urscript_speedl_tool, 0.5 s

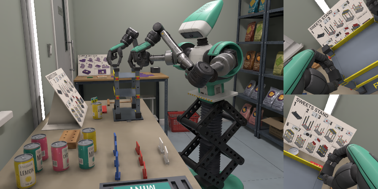R -164 122 1516, -3 98 -22, -99 -5 -11, 22, tips 17 29 124, 24 65 126, 7 65 125, -10 43 56, -22 42 50. L -25 123 1318, -6 100 0, 99 6 15, 22, tips 15 -28 124, 23 -65 125, 7 -65 125, -10 -43 56, -22 -41 51. Base. Camera 1229, 0 20 98, 100 2 0

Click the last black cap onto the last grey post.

speedl(in_tool([-0.001, 0.000, 0.001, 0.03, -0.03, 0.01]), a=5) # right
rq_move(238) # right
set_thumb([0.000, 0.000, 0.000]) # right
set_index([0.000, 0.000, 0.000]) # right
set_middle([0.000, 0.000, 0.000]) # right
set_ring([0.000, 0.000, 0.000]) # right
set_little([0.000, 0.000, 0.000]) # right
speedl(in_tool([-0.001, -0.001, 0.002, -0.03, -0.03, 0.00]), a=5) # left
rq_move(236) # left
set_thumb([0.000, 0.000, 0.000]) # left
set_index([0.000, 0.000, 0.000]) # left
set_middle([0.000, 0.000, 0.000]) # left
set_ring([0.000, 0.000, 0.000]) # left
set_little([0.000, 0.000, 0.000]) # left
set_base([0.000, 0.000, 0.000])
